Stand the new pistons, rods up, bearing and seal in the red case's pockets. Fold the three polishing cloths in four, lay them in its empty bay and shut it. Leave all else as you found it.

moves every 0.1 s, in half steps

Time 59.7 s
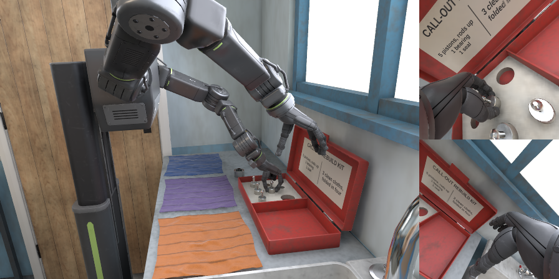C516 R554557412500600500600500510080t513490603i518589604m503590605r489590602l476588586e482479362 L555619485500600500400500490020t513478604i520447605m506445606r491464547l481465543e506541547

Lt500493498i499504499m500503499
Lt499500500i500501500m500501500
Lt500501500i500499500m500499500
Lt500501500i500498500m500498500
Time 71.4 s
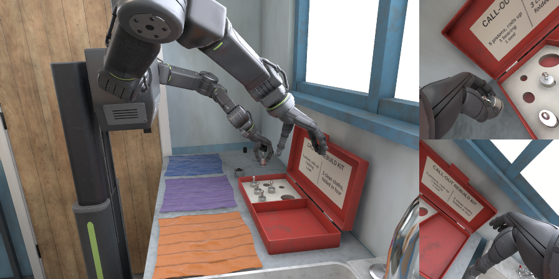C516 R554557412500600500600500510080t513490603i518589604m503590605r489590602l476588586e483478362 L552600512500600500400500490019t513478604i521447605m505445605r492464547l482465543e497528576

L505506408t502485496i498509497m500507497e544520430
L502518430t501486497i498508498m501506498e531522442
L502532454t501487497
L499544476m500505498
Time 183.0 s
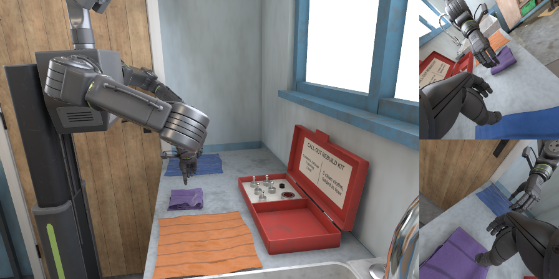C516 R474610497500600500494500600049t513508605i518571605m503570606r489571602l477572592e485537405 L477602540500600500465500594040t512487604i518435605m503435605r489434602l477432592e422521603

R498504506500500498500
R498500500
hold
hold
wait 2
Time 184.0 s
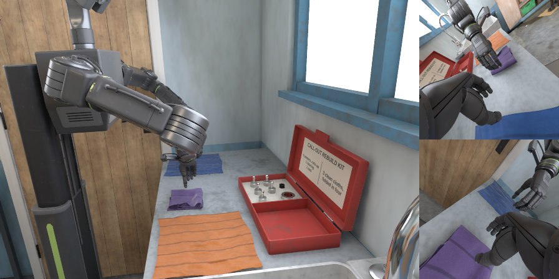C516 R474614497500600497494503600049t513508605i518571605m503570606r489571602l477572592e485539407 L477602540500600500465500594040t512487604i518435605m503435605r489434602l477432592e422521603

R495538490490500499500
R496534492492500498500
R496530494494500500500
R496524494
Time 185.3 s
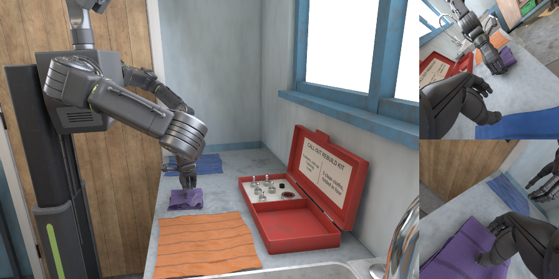C516 R473624496500600492494508599050t513508605i518571605m503570605r489571602l477572592e484543411 L477602540500600500465500594040t512487604i518435605m503435605r489434602l477432592e422521603

R500500496t500503500i500499500m500499500r500498500l500498500
R500500494t500511499i500495500m500497500r500496500l500496500
R500500492t501521497i499489499m500494499
R498500492t502524495i499486498m500492498r500494500l500495500
R498500492t503529490i499481496m500488498r500492500l500492500
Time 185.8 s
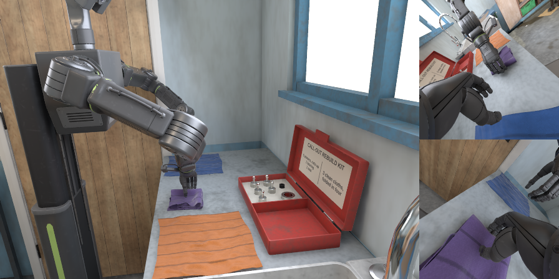C516 R473624495500600492494508599022t514527602i517560605m503564604r490566602l477568592e484543410 L477602540500600500465500594040t512487604i518435605m503435605r489434602l477432592e422521603

R498500492t501518493i500487497m500489498r500491500l500491500
R498498492t500504500i500494500m500493500r500491500l500491500
R500498492t499496502i500498500r500493500
R500498492t499493503i500499500m500500501r500497500l500498500
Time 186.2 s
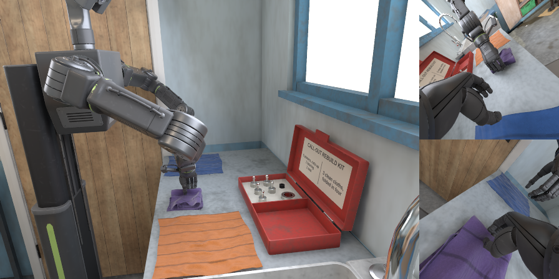C516 R473624494500600492494508599002t514538600i517552604m503554604r489555602l477557592e484543409 L477602540500600500465500594040t512487604i518435605m503435605r489434602l477432592e422521603

R499500490t499489504i501502501m500502501r500501500l500501500
Rt499486504i501505501m500503501r500503500l500503500
R498500492t499491503i500502501m500500501r500501500l500500499
R498498492t500501500m500500501r500495500l500495500
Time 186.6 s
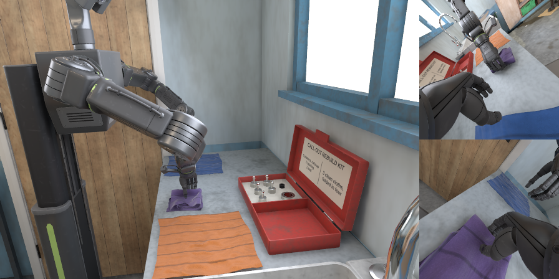C516 R474624493500600492494508599018t513524604i518556605m503556605r489556602l477558592e484543408 L477602540500600500465500594040t512487604i518435605m503435605r489434602l477432592e422521603

R498498492t501511497i500495499m500498499r500495500
R500498492t502522492i500489497m500495498
R500500492t503528487i500485495m500492497
Rt502520490r500498500l500499500
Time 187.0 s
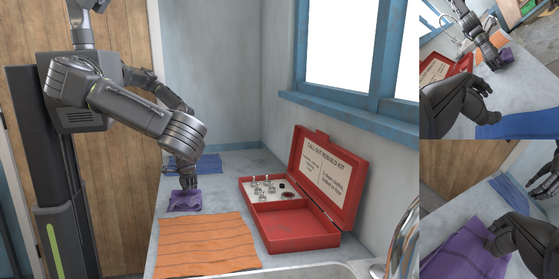C516 R474624492500600492494508599001t514538601i518550604m503552604r489552602l477553592e484543407 L477602540500600500465500594040t512487604i518435605m503435605r489434602l477432592e422521603

Rt502516492i499489496l500498500
Rt501512495i499491497m500496499r500497500l500498500
Rt500508497i499492498m500497500l500498500
R498498496t500504499i500494499r500497500l500498500
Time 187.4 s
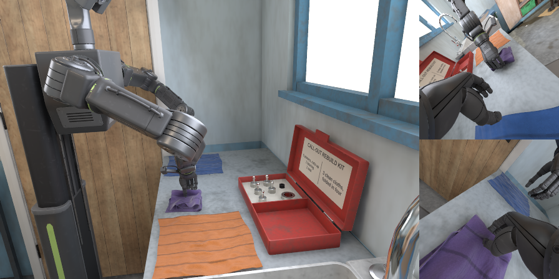C516 R474624492500600492494508599001t514538601i517551605m503551604r489549602l476550592e484543407 L477602540500600500465500594040t512487604i518435605m503435605r489434602l477432592e422521603

Rt501512495i499489497m501495499
R500498494t503523487i499483493m501492497l500498500
R500500492t503524486m501492497r500498500
R500500492i500482492
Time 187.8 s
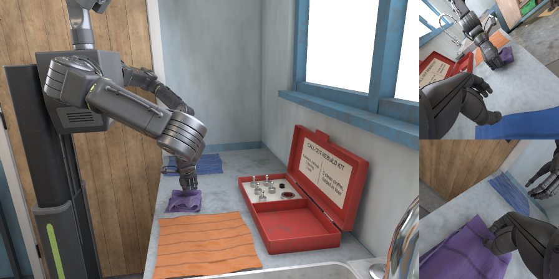C516 R474624491500600492494508599000t514538602i516551605m504550604r489547602l476548592e484542407 L477602540500600500465500594040t512487604i518435605m503435605r489434602l477432592e422521603

Rt503524485m500492496l501499500
Ri500481492m500491496
R498500496t503525485r500498499l500499500
hold
hold
Rr500499500
R498498498l500499500
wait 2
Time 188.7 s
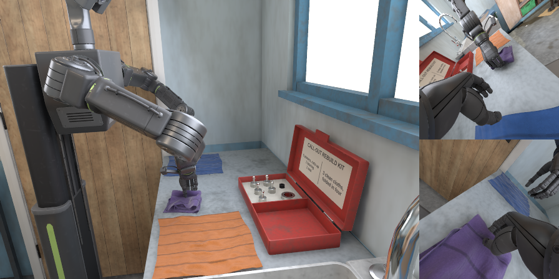C516 R474624490500600492494508599000t514538602i517552605m504549604r489545602l476546592e483542406 L477602540500600500465500594040t512487604i518435605m503435605r489434602l477432592e422521603

hold
R498492496502500500500
R500484494
R499476490506500500500
R499470490506500500500
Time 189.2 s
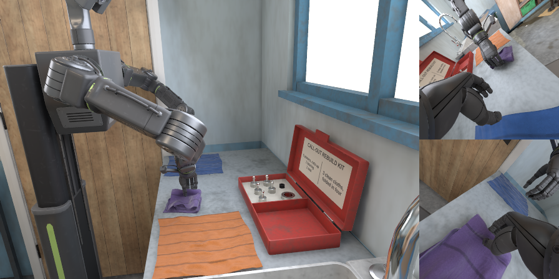C516 R474622490500600493494507600000t514538602i517552605m504549604r489545602l476546592e484541404 L477602540500600500465500594040t512487604i518435605m503435605r489434602l477432592e422521603

R499468488506500500500
R499468488506500500500
R497468488506500500500
R499468488506500500500
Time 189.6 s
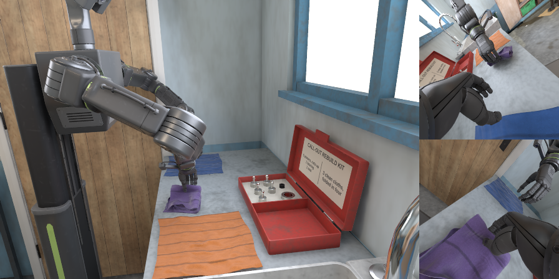C516 R474617488500600497494503600000t514538602i517552605m504549604r489545602l476546592e483539400 L477602540500600500465500594040t512487604i518435605m503435605r489434602l477432592e422521603

R499470488506500500500
R499476490506500500500
hold
R498492496
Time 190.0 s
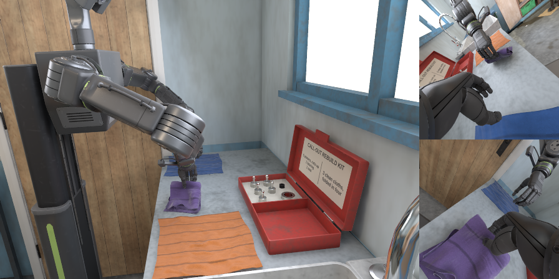C516 R474612487501600500494500600000t514538602i517552605m504549604r489545602l476546592e483537397 L477602540500600500465500594040t512487604i518435605m503435605r489434602l477432592e422521603

hold
hold
hold
R500490496500502500500
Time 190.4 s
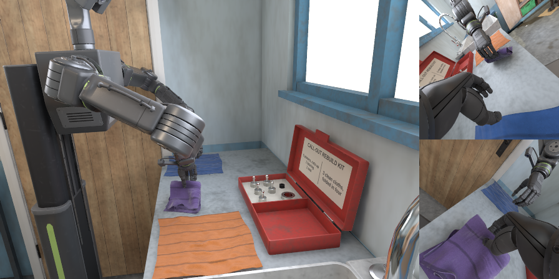C516 R474612487501600500494500600000t514538602i517552605m504549604r489545602l476546592e483537396 L477602540500600500465500594040t512487604i518435605m503435605r489434602l477432592e422521603

R500478494500504500500
R502462492500508500500
R503448490500512500500
R505438488500514500500
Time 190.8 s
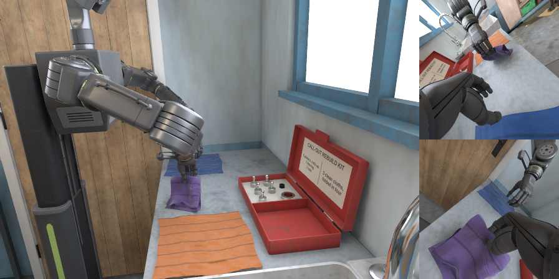C516 R475605486501600500499500600000t514538602i517552605m504549604r489545602l476546592e483535394 L477602540500600500465500594040t512487604i518435605m503435605r489434602l477432592e422521603

R505432486500516500500
R503432484500516502500
R505432484500516502500e499464476
R507432484500516502500e499462476
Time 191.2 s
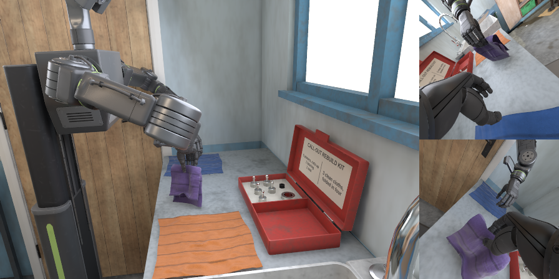C516 R476594483500600500509500600000t514538602i517552605m504549604r489545602l476546592e482530389 L477602540500600500465500594040t512487604i518435605m503435605r489434602l477432592e422521603

R513436477500518500500e495464474
R520446469500524500500e488468463
R530456458500530500500e480474453
R541470446500536500500
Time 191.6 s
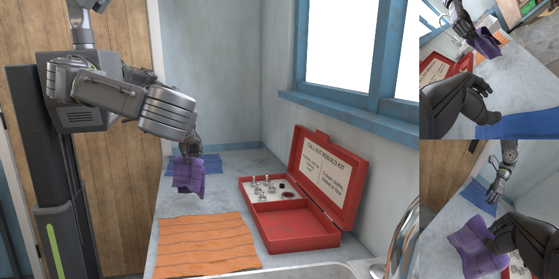C516 R480585478500600500523500597000t514538602i517552605m504549604r489545602l476546592e480524383 L477602540500600500465500594040t512487604i518435605m503435605r489434602l477432592e422521603

R551482437500540500500
R555490433500540500500
R556492431500542500500
R556490431500542500500
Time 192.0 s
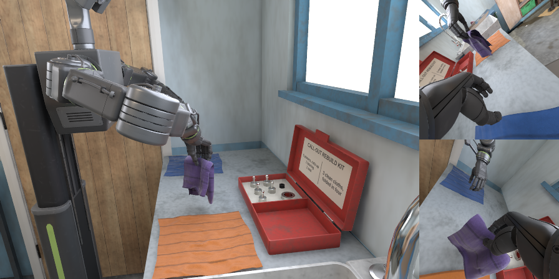C516 R489583467499600501546500589000t513538602i517552605m504549604r489545602l476546592e473523373 L477602540500600500465500594040t512487604i518435605m503435605r489434602l477432592e422521603

R556490431498542500500
R556490431498540498500
R556492431498540498500
R556492431500540498500
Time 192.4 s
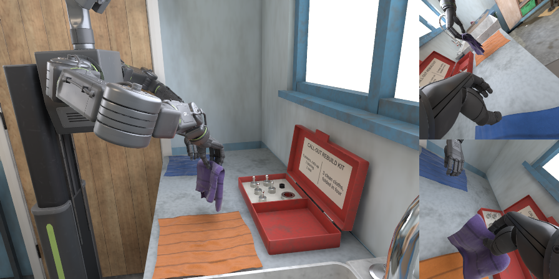C516 R499581455500600500566500575000t513538602i517552605m504549604r489545602l476546592e466521366 L477602540500600500465500594040t512487604i518435605m503435605r489434602l477432592e422521603

R559492433500542500500
R561492435500542500500
R563492441500542500500e489488491
R567494446500540498500
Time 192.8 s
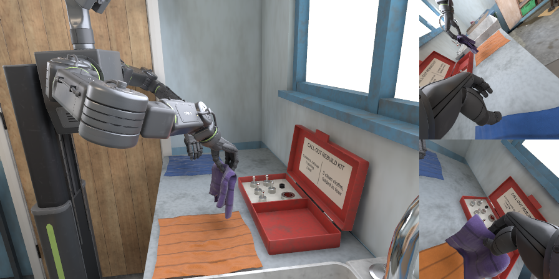C516 R510580444499600501582500557000t513538602i517552605m504549605r489545602l476546592e462520363 L477602540500600500465500594040t512487604i518435605m503435605r489434602l477432592e422521603

R570496456500538498500
R574498466500536498500
R577500474498536500500
R579500478498534500500
